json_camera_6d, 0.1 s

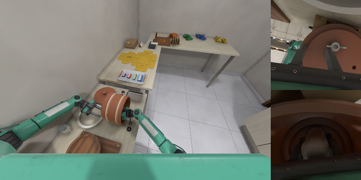R -182 186 758, -96 -2 26, -25 43 -87, 49. L -275 186 726, 86 48 14, 26 -66 71, 46. Base. Head 0 48. Camera 770, 0 -67 -75
{"right": {"position": [-0.182, 0.186, 0.758], "rotation": [0.100, 0.905, 0.414, -0.246, 0.425, -0.871], "gripper": 0.049}, "left": {"position": [-0.275, 0.186, 0.726], "rotation": [-0.431, 0.577, 0.694, 0.257, -0.659, 0.707], "gripper": 0.046}, "base": [0.000, 0.000, 0.000], "head": [0.000, 0.838]}

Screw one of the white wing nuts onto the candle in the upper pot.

{"right": {"position": [-0.183, 0.186, 0.757], "rotation": [0.096, 0.906, 0.412, -0.246, 0.422, -0.872], "gripper": 0.039}, "left": {"position": [-0.275, 0.199, 0.737], "rotation": [-0.432, 0.577, 0.693, 0.258, -0.657, 0.708], "gripper": 0.046}, "base": [0.000, 0.000, 0.000], "head": [0.000, 0.838]}
